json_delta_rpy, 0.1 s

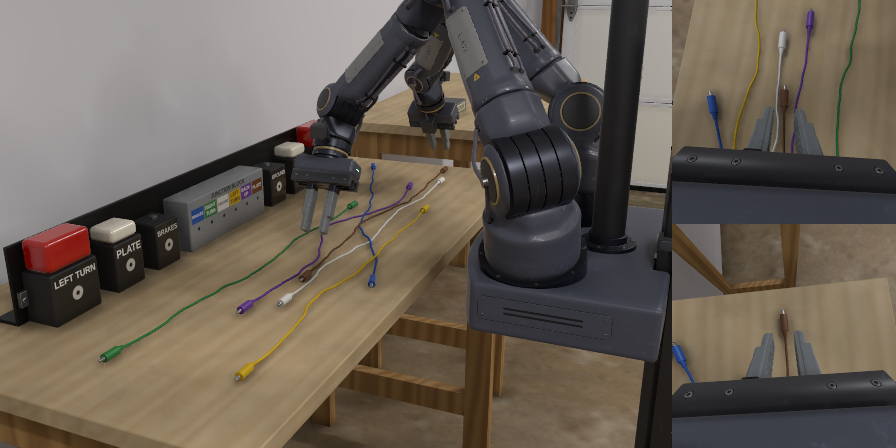R 437 -547 83, -1 -54 -84, -100 2 0, 23. L 440 123 85, -2 55 -84, 100 4 1, 23. Base. Camera -153 1259 530, 41 -85 -33, -90 -43 -2

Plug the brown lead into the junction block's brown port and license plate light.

{"right": {"position": {"x": 0.2, "y": -6.2, "z": -9.3}, "rotation": {"roll": 0.0, "pitch": 0.0, "yaw": 0.2}}, "left": {"position": {"x": 0.1, "y": 6.9, "z": -9.1}, "rotation": {"roll": 0.1, "pitch": 0.0, "yaw": 0.4}}}
